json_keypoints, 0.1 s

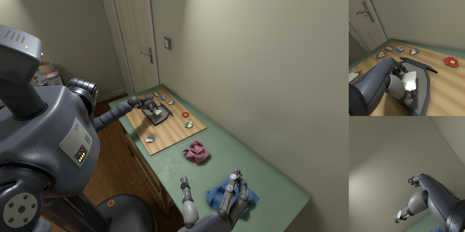R 498 -191 1255, 23 97 -5, 89 -19 41, 96, tips 15 -12 123, 21 106 124, 4 106 125, -13 107 122, -28 104 102. L 321 552 852, 45 -2 -89, -13 -99 -4, 37, tips 15 -10 125, 15 -80 126, 6 -44 67, -10 -41 61, -21 -40 54. Camera 425 -370 1594, 2 76 -65, 100 -5 -3
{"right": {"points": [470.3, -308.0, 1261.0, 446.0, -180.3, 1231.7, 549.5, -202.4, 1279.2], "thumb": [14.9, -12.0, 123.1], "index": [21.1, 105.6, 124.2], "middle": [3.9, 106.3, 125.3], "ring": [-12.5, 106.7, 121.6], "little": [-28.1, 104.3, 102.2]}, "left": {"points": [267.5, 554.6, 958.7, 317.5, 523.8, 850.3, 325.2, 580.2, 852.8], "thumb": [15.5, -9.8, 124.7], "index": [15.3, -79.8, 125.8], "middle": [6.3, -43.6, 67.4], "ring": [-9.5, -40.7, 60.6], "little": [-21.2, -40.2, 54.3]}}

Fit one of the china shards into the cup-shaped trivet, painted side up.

{"right": {"points": [470.6, -308.1, 1260.5, 446.4, -180.3, 1231.4, 549.9, -202.6, 1278.8]}, "left": {"points": [253.4, 585.1, 953.2, 308.3, 578.0, 844.7, 302.8, 619.5, 847.3], "thumb": [15.8, -15.3, 124.6], "index": [15.7, -75.1, 125.5], "middle": [6.3, -43.6, 67.3], "ring": [-9.6, -40.9, 60.7], "little": [-20.9, -39.7, 54.8]}}
